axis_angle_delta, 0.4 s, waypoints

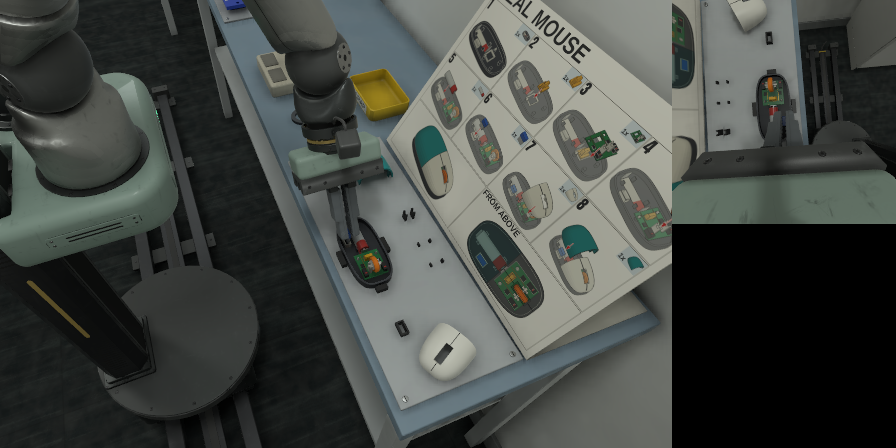R 349 -265 43, -1 -47 -88, -100 2 0, 5. Camera 188 -604 558, 23 55 -80, 92 -38 1

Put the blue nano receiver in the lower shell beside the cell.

position: 0.0 0.0 -0.9; gripper: 0.0
